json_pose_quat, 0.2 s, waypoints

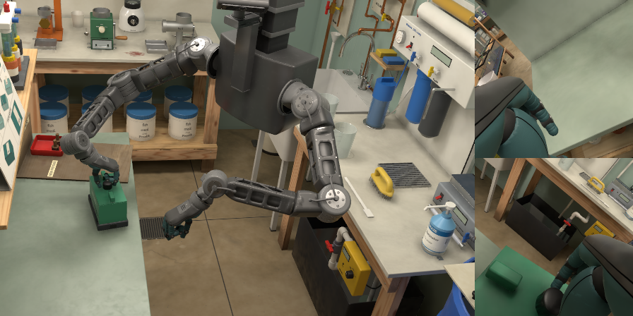R 465 -256 138, -1 0 -100, -90 43 1, 22, tips 15 21 124, 15 73 126, 6 44 74, -10 40 66. L 503 150 190, 1 0 -100, -90 44 -1, 16, tips 15 -25 124, 16 -68 125, 6 -43 74, -10 -40 66. Base. Camera 1422 1078 1342, -66 -52 -54, -68 73 12
{"right": {"position": [0.465, -0.256, 0.138], "rotation": [0.004, 0.534, -0.846, -0.003], "gripper": 0.022, "thumb": [0.015, 0.021, 0.124], "index": [0.015, 0.073, 0.126], "middle": [0.006, 0.044, 0.074], "ring": [-0.010, 0.040, 0.066]}, "left": {"position": [0.503, 0.150, 0.190], "rotation": [0.003, -0.531, 0.848, -0.002], "gripper": 0.016, "thumb": [0.015, -0.025, 0.124], "index": [0.016, -0.068, 0.125], "middle": [0.006, -0.043, 0.074], "ring": [-0.010, -0.040, 0.066]}, "base": [0.000, 0.000, 0.000]}

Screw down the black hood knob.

{"right": {"position": [0.465, -0.255, 0.137], "rotation": [0.005, 0.531, -0.847, 0.000], "gripper": 0.015, "thumb": [0.015, 0.027, 0.124], "index": [0.015, 0.067, 0.126], "ring": [-0.010, 0.040, 0.065]}, "left": {"position": [0.504, 0.150, 0.190], "index": [0.015, -0.068, 0.125]}}
